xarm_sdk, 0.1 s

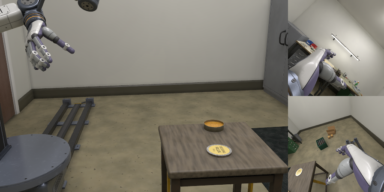R 309 -296 726, 72 -21 -66, -36 -93 -10, 96, tips 15 -12 123, 21 106 124, 4 106 125, -13 107 122, -28 104 102. L 556 31 1151, 63 -77 8, -72 -62 -33, 96, tips 15 12 123, 21 -106 124, 4 -106 125, -13 -107 122, -28 -104 102. Camera 525 -1152 857, 2 96 -29, 100 -3 -3
right.set_servo_cartesian([309.3, -296.3, 726.2, -171.7, -48.3, -27.6])
right.set_gripper_position(850)
right.move_thumb(14.9, -12.0, 123.1)
right.move_index(21.1, 105.6, 124.3)
right.move_middle(3.9, 106.3, 125.3)
right.move_ring(-12.6, 106.7, 121.6)
right.move_little(-28.2, 104.3, 102.2)
left.set_servo_cartesian([555.8, 30.6, 1151.2, -75.6, -70.2, -154.5])
left.set_gripper_position(850)
left.move_thumb(15.0, 12.0, 123.1)
left.move_index(21.1, -105.6, 124.2)
left.move_middle(4.0, -106.2, 125.3)
left.move_ring(-12.6, -106.9, 121.5)
left.move_little(-28.2, -104.4, 102.2)

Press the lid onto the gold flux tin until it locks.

right.move_middle(3.9, 104.3, 125.3)
